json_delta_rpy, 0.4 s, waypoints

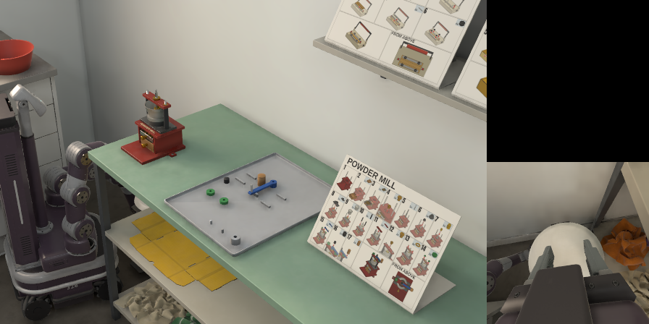R 482 -46 476, 65 18 -74, 26 -96 0, 60. L 559 150 18, 50 -78 -37, 84 55 -2, 50. Base. Camera -357 -2734 2276, 35 78 -52, 91 -41 0

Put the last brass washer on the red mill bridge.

{"right": {"position": {"x": 0.1, "y": 0.1, "z": 0.0}}, "left": {"position": {"x": -19.2, "y": 10.7, "z": -1.0}, "rotation": {"roll": 0.1, "pitch": 0.4, "yaw": 0.0}}, "base": {"forward": -0.1, "left": 0.1, "turn_left": 0.0}}
